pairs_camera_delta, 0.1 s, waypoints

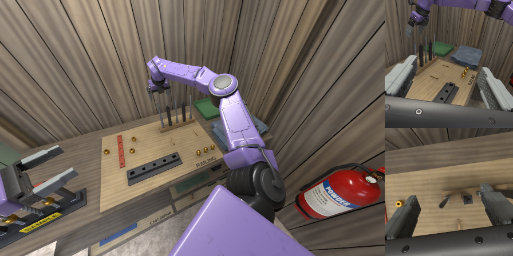R -198 -193 767, -20 39 90, 88 -33 34, 94. L -353 92 350, 63 -49 60, 77 50 -40, 94. Base. Head -50 44. Camera 685, 0 -71 -70

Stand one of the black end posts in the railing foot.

R: position x=-2 y=+1 z=-1 rotation rx=+0.2 ry=-0.2 rz=-0.7 | L: position x=+0 y=+1 z=-1 rotation rx=+0.1 ry=+0.0 rz=+0.0 | base forward=+0 left=+0 turn_left=-3.5
